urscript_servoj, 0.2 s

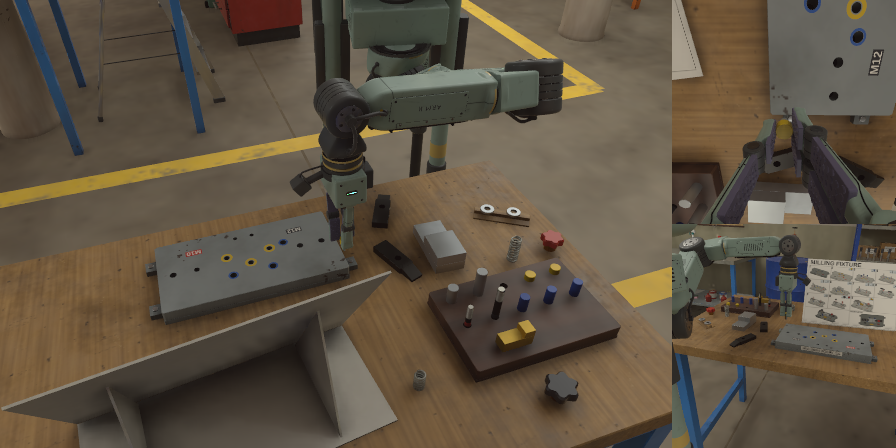R joints -39 110 76 110 66 95 1, 634 -151 91, 0 0 -100, -97 -25 0, 16. Torso joints 559. Base. Camera 1359 -198 731, -76 3 -65, 6 100 -2
servoj([-0.6810, 1.9242, 1.3288, 1.9230, 1.1581, 1.6648, 0.0118])
rq_move(221)
set_torso([0.559])
set_base([0.000, 0.000, 0.0000])

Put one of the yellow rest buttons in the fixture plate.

servoj([-0.5527, 1.9407, 1.3588, 1.9112, 1.1544, 1.6335, -0.0949])
rq_move(238)
set_base([0.000, 0.000, -0.0001])
